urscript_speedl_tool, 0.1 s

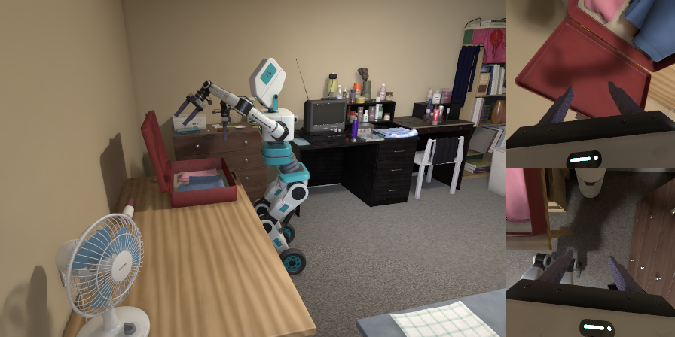R -231 591 2380, -7 100 -1, -10 0 99, 88. L -446 355 1912, -69 70 -19, 62 43 -66, 86. Base. Camera 783, -1 34 94, 100 2 0

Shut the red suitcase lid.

speedl(in_tool([0.000, 0.000, 0.000, 0.00, 0.00, 0.00]), a=5) # right
rq_move(80) # right
speedl(in_tool([-0.142, -0.043, 0.057, 0.10, -0.31, 0.59]), a=5) # left
rq_move(83) # left
set_base([0.000, 0.000, 0.00])
